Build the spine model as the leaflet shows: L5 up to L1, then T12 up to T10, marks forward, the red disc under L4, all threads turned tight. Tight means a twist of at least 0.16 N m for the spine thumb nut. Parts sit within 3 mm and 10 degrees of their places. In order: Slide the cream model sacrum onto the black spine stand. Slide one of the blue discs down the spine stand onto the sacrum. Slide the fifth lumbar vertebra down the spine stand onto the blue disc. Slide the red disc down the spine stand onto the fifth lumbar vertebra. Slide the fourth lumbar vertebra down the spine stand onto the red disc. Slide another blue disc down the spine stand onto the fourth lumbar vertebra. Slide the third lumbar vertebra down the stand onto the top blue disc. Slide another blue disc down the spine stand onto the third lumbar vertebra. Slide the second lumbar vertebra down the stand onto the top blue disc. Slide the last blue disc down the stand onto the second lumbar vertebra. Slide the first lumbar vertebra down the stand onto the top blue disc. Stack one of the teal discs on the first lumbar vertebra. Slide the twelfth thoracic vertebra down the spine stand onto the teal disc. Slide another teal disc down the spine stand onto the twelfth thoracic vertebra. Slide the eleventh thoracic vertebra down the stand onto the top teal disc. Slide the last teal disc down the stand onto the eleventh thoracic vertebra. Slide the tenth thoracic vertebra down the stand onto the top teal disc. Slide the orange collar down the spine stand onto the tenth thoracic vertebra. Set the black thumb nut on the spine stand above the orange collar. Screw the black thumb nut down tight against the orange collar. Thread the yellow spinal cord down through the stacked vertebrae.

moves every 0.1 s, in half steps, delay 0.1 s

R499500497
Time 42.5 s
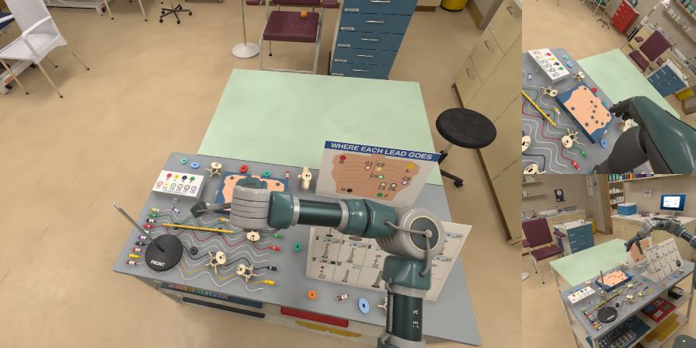C554 R483657334501600500492500600096t515488623i521606624m504606625r487607622l472604602e565627301

Rm500498500
Ri498500500m500481499r500489501l500498501
Ri496500500m500456485r500458494l502476507
Ri495500500m502446462r502437467l506446496
Rm502461457r503452448l507440467
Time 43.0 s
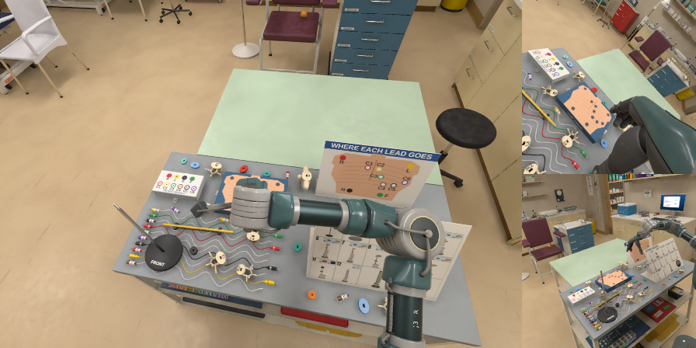C554 R483657333501600500492500600085t515488623i518605624m504570616r487574619l473587608e565627301

Ri498500500m502484471l505464455
Rl501491467
Rm500499494l500501486
Rm500500495r500500498l500501496
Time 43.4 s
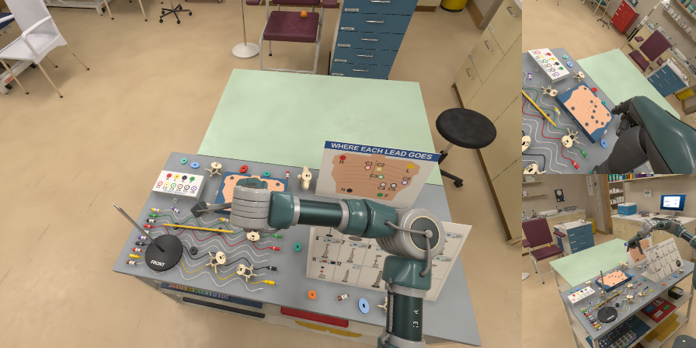C554 R483657334501600500492500600072t515488623i515605624m506543578r490540570l479538563e565627301

R497496497r500500496l500501497
R497488497e499490502
R497476497e499478502
R497466497e500466500
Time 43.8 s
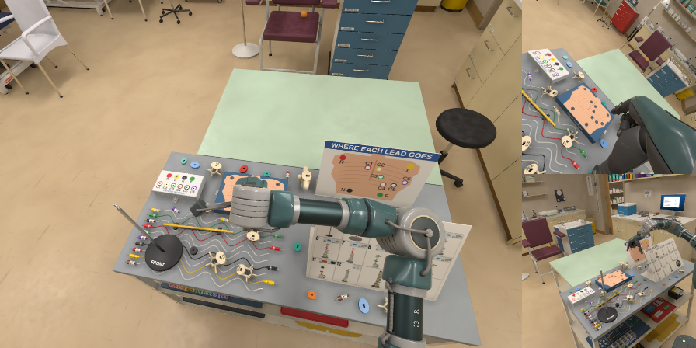C554 R483655333501600500492500600072t515488623i515606624m506543574r490540567l478539560e565626301

R499458497e500460500
R498448499e498454499
R498444499e498452499
R497448497e498454499
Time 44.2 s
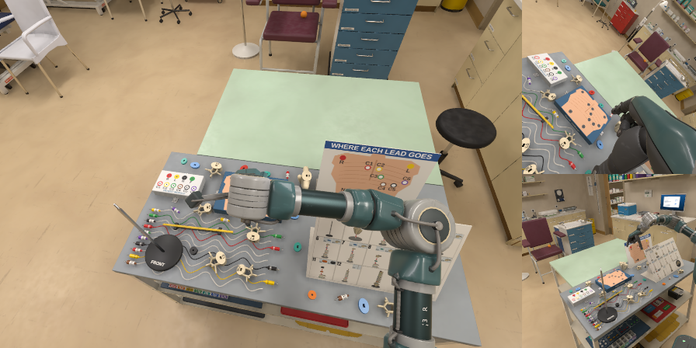C554 R483646334501600500492500600072t515488623i515606624m506543574r490540567l478539560e565618300

R497456497e500458500
R497458497e499460502
R499456497e499458502
R497454497e500456500
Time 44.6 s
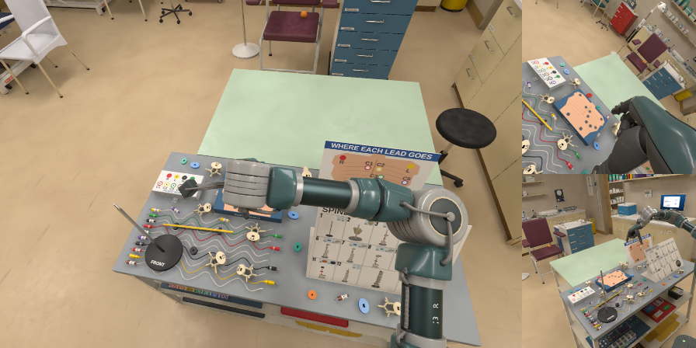C554 R483636334501600500492500600072t515488623i515606624m506543574r490540567l478539560e564609300

R497458497e500458500
R497460497e499460502
R499454497e499458502
R499452497e500456500
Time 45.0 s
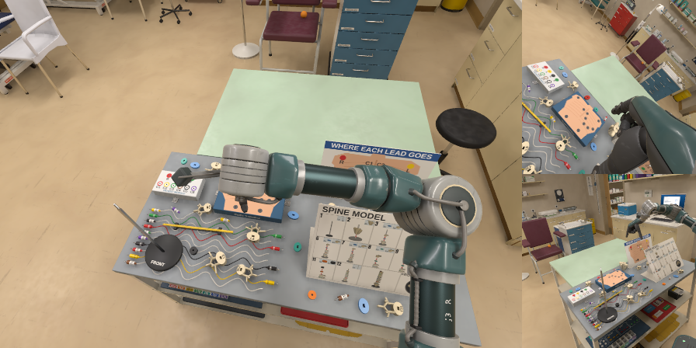C554 R483627333501600500492500600072t515488623i515606624m506543574r490540567l478539560e564600300

R499456497e500458500
R497458497e499460502
R496456499e499458502
R496454499e500456500
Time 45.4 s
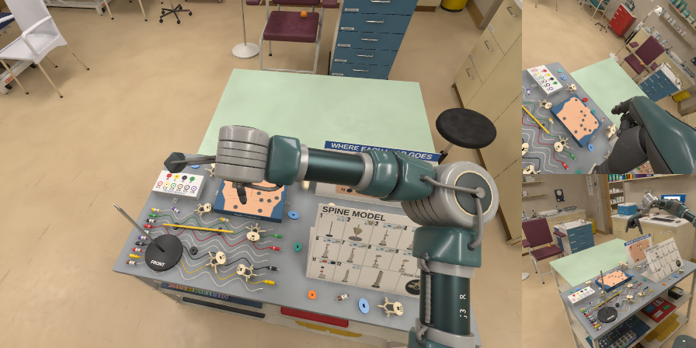C554 R483618333501600500492500600072t515488623i515606624m506543574r490540567l478539560e564591300

R497458497e500458500
R498458495e502460501
R499458497e501460503
R499462497e501460503
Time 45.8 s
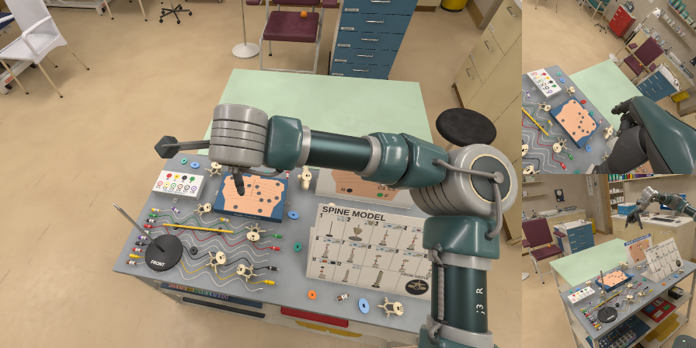C554 R483609333501600500492500600072t515488623i515606624m506543574r490540567l478539560e564582300

R497472497e501468503
R497484497e499480502
hold
hold
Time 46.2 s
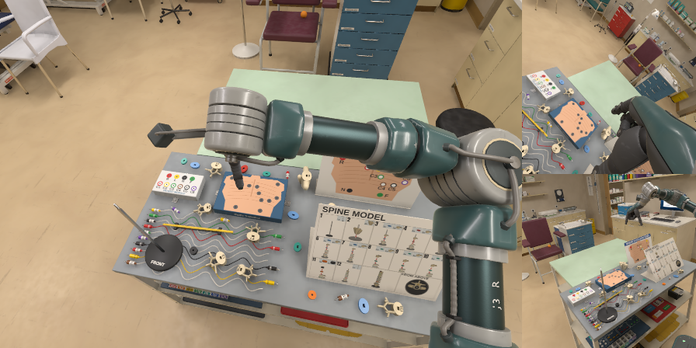C554 R483605333501600500492500600072t515488623i515606624m506543574r490540567l478539560e565575301

hold
hold
hold
B501501502
B504503509
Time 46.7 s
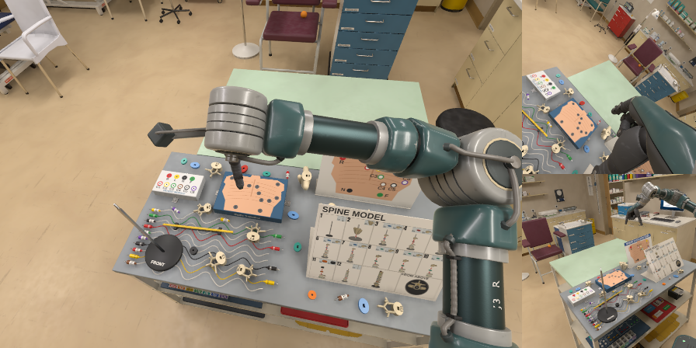C554 R483605334501600500492500600072t515488623i515606624m506543574r490540567l478539560e565575301

B509508520
B514513533
B519519545
B523523556
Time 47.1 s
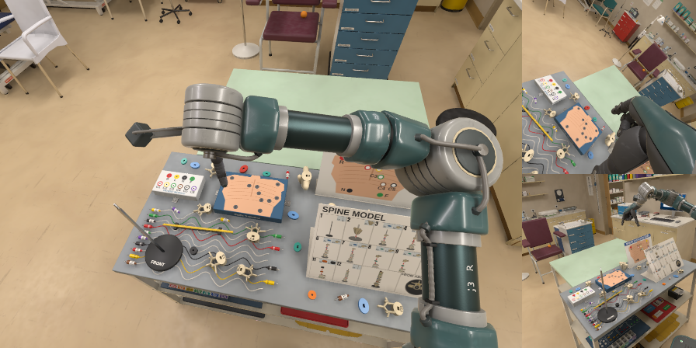C554 R471604335500600500486500599072t515488623i515606624m506543574r490540567l478539560e556575306

B527527565
B529530572
B531533577
B533535581
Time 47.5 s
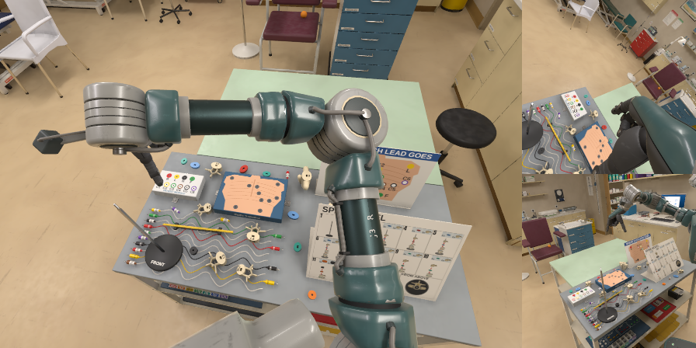C554 R434605336501600500468500595072t515488623i515606624m506543574r490540567l478539560e526575322

B534535583
B533535582
B531533579
B530532575
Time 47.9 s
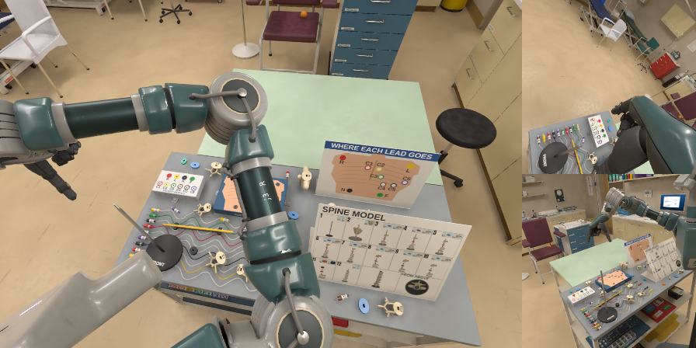C554 R390605327501600500446500584072t515488623i515606624m506543574r490540567l478539560e483575335

B528529569
B525525561
B521521552
B517516541
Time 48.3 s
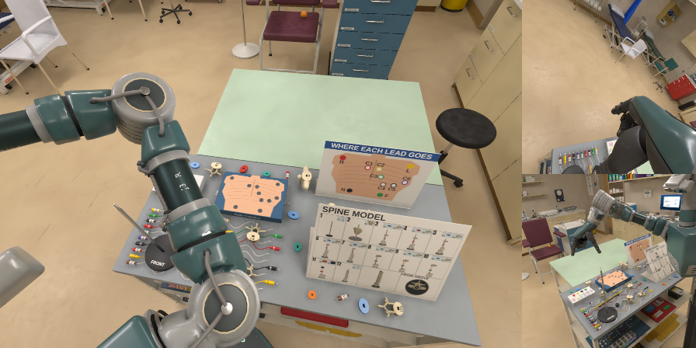C554 R356605311501600500431500573072t515488623i515606624m506543574r490540567l478539560e445575338

B512511529
B507506516
hold
hold
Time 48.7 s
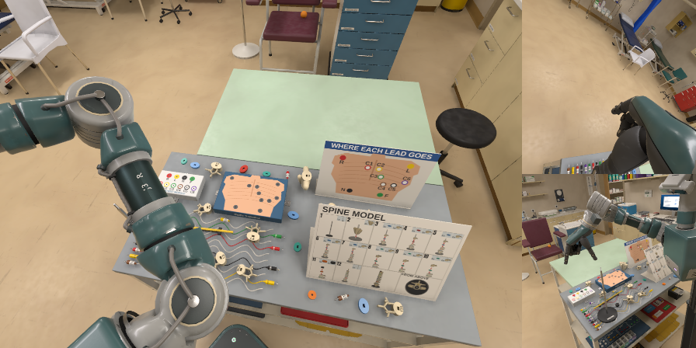C554 R344605304501600501426500567072t515488623i515606624m506543574r490540567l478539560e428575336

hold
hold
hold
hold
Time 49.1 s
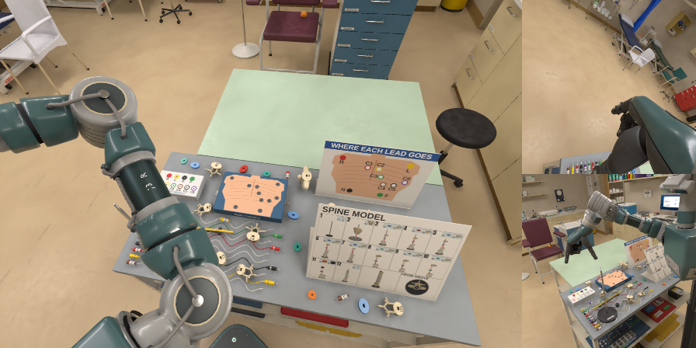C554 R345604305500600500426500568072t515488623i515606624m506543574r490540567l478539560e428575336

hold
hold
hold
hold
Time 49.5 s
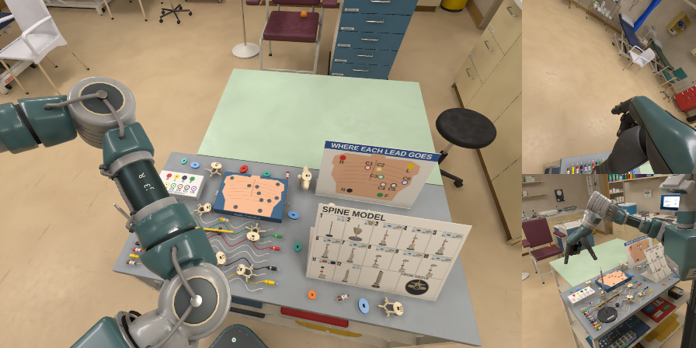C554 R345605304501600500426500568072t515488623i515606624m506543574r490540567l478539560e427575336

R507504503500502500500t500502501i500498501
R518512514500504500500t500507502i500493502
R534522529500506500500t500512501i500488501
R546530540499508502500t500513500i500489500
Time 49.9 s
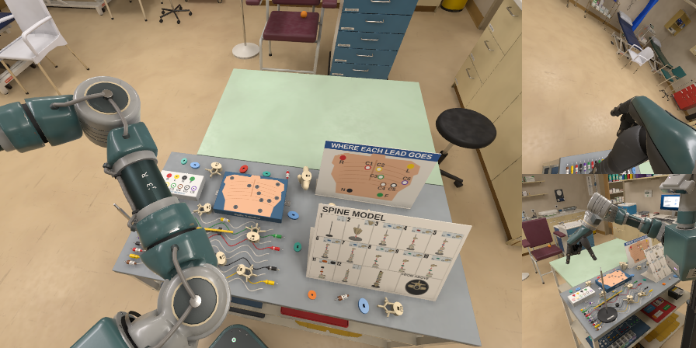C554 R347606307501600500427500569064t515492624i515599626m506543574r490540567l478539560e429576338

R563540553499512502500t500509500i500492499
R575548565499514502500i499491499
R582554574499516502500i499489500
R585556577497516501500t500502498i500494500
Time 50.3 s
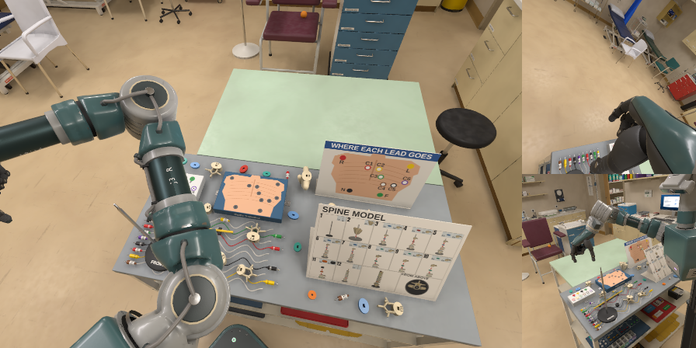C554 R360615319499600499434500575045t515504626i515585625m506543574r490540567l478539560e442581346

R585556577497516501500t500508499i500496500
R586556576499516502500t500506500i500499500
R588558576500516500500t500507500i501489499m500500499r500501498l501500499
R588558576500516500500t500501500i500499500m500500501r500500499l501500500
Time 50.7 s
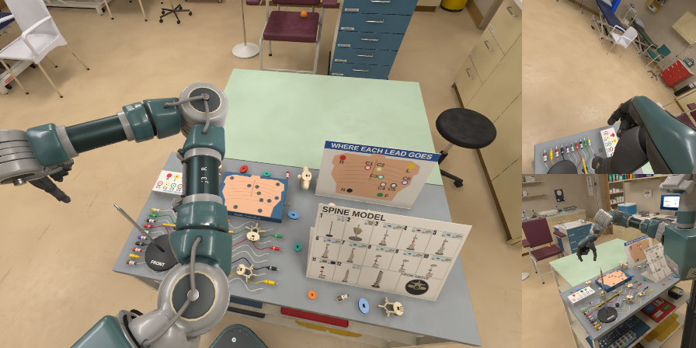C554 R378627335497600498442500582036t515510624i515580625m506543574r490540566l478539560e464591352

R587556578499518502500t500502500i500499500m500500501
R585556577499516502500t500502500i500505501r500500501
R587556578499516502500
R587556578499516502500i500502500
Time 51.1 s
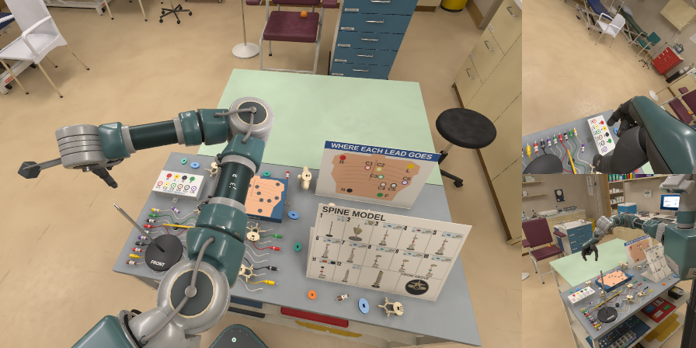C554 R398640354495600497453501588033t515514624i515579626m506543575r490540566l479539560e492602350

R587556578501518503500
R588556576501518503500
R589556573499520502500
R591556569499524504500
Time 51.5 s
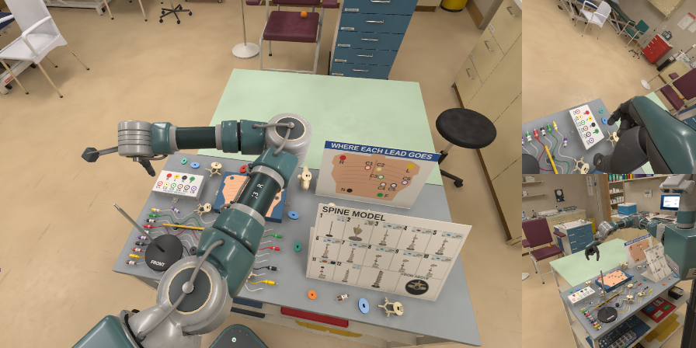C554 R414650369494600497463500593032t515514624i515579625m506543575r490540566l479539560e507606345

R592556561500534504500
R596554551500544506500
R598552541501554509500
R599552533500562511500
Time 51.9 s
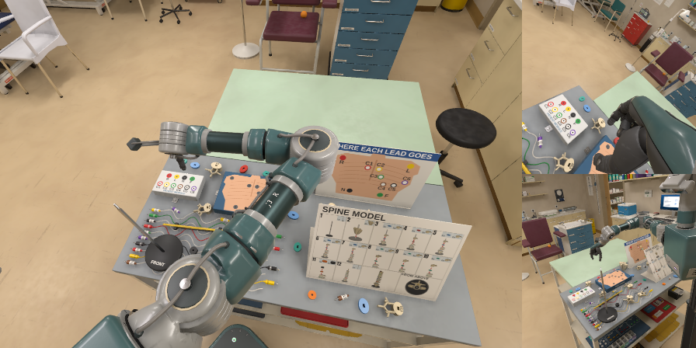C554 R433662381489599498488501599032t515514624i515579625m506543575r490540566l479539560e520608336

R600552525502568512500
R602552524504572512500
R601550521504572510500
R601550521505572509500
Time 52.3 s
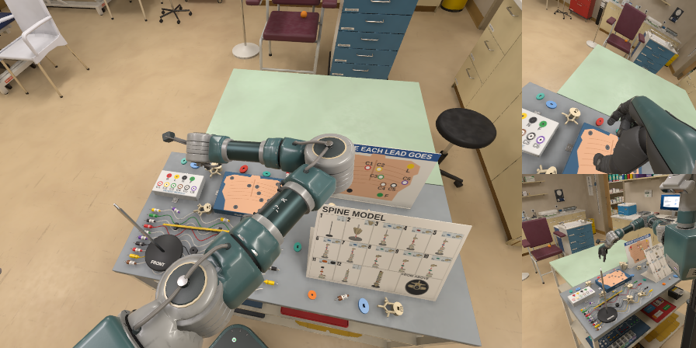C554 R453673388481598507536500593032t515514624i515580625m506543575r490540566l479539560e527607330

R600550519507572509500
R602552515509574510500
R601550512510574508500
R601550512510574506500
